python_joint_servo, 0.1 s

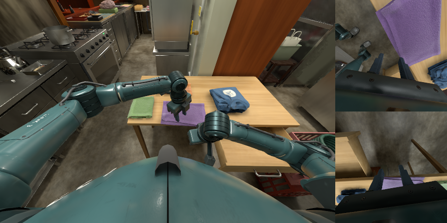R joints 40 40 -63 135 41 -106 68, 332 -132 896, 26 -1 -97, -14 99 -4, 41. L joints 74 7 -85 81 75 -82 -63, 462 -66 910, 3 -16 -99, 70 -70 14, 42. Torso joints 424. Base. Head 0 49. Camera 107 0 1349, 66 0 -75, 0 -100 0
right.servo_j([0.696, 0.692, -1.105, 2.365, 0.718, -1.847, 1.187])
right.gripper.move(0.041)
left.servo_j([1.297, 0.124, -1.477, 1.416, 1.305, -1.426, -1.092])
left.gripper.move(0.042)
torso.move(0.424)
base.move(0.000, 0.000, 0.000)
head.move(0.001, 0.851)

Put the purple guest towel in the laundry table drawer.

right.servo_j([0.731, 0.652, -1.135, 2.328, 0.765, -1.864, 1.276])
right.gripper.move(0.044)
left.servo_j([1.311, 0.056, -1.504, 1.324, 1.339, -1.444, -1.336])
torso.move(0.425)
head.move(0.002, 0.851)
